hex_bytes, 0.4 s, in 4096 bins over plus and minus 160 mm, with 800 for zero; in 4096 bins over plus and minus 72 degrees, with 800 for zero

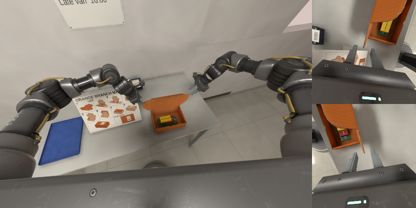R 259 560 525, -40 91 10, -16 -17 97, 38. L -105 561 442, 32 91 26, 28 17 -94, 39. Base. Head -4 54. Camera 1615, 0 81 59, 100 0 0

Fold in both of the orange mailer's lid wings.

7DC7D49F57DC8077F0A78834839A1282280B80BA6E800800800800800
